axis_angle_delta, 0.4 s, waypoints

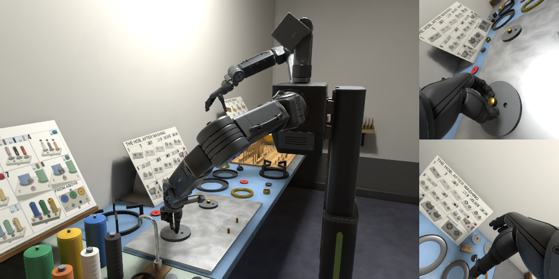R 480 -305 368, 0 0 -100, 100 0 0, 81, tips 13 -10 103, 18 89 104, 3 89 105, -11 90 102, -24 88 86. L 409 290 36, -1 1 -100, -65 76 2, 21, tips 13 -22 104, 20 -56 105, 5 -56 105, -8 -33 55, -18 -33 49. Base. Camera -53 1158 555, 35 -91 -21, -93 -36 0

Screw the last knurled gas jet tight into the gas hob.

right position: 0.0 0.0 0.0
left position: -0.1 -0.2 0.0; rotation: -0.01 -0.01 1.00 34.1; gripper: 2.2; thumb: 0.0 0.0 0.0; index: 0.0 0.0 0.0; middle: 0.0 0.0 0.0; ring: 0.0 0.0 0.1; little: 0.1 0.0 0.1
base: 0.0 0.0 0.0
